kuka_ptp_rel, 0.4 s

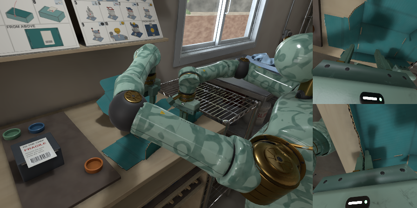R joints 116 6 -94 89 -114 107 -49, 495 32 48, 1 -1 -100, 99 12 1, 3. L joints 124 35 -93 88 146 -121 101, 567 185 136, 1 0 -100, 11 -99 0, 60. Torso joints 194. Base. Camera 56 618 521, 64 -61 -47, -67 -74 5

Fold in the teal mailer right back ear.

R: PTP_REL {A1 1.46, A2 0.00, A3 -0.23, A4 0.94, A5 0.34, A6 1.71, A7 0.99}
R: GRIP(0.0)
L: PTP_REL {A1 -0.95, A2 -1.07, A3 0.18, A4 -2.67, A5 0.68, A6 -0.85, A7 -2.40}
L: GRIP(62.4)
